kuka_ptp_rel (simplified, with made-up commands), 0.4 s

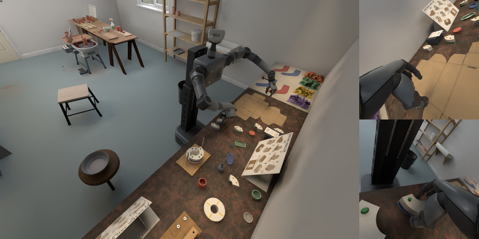R joints 64 51 -94 112 106 -47 -74, 355 -49 778, -1 -1 -100, -66 75 0, 32, tips 17 14 123, 27 79 125, 6 44 75, -13 41 67. L joints 13 94 -32 86 127 -39 -47, 518 540 907, 3 -4 -100, -90 44 -5, 31, tips 16 -14 123, 26 -78 125, 6 -44 75, -13 -40 66. Torso joints 682. Base. Camera 788 -1113 1859, -48 50 -72, 69 72 4

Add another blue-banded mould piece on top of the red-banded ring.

R: PTP_REL {A1 -0.55, A2 -0.67, A3 -0.11, A4 -0.98, A5 -0.21, A6 0.14, A7 -0.44}
R: GRIP(28.6)
R: SET_thumb({thumb_x -0.1, thumb_y 3.3, thumb_z 0.0})
R: SET_index({index_x 0.2, index_y -3.2, index_z 0.0})
L: PTP_REL {A1 0.10, A2 -0.10, A3 -0.04, A4 -0.09, A5 -0.10, A6 -0.07, A7 0.03}
L: GRIP(30.8)
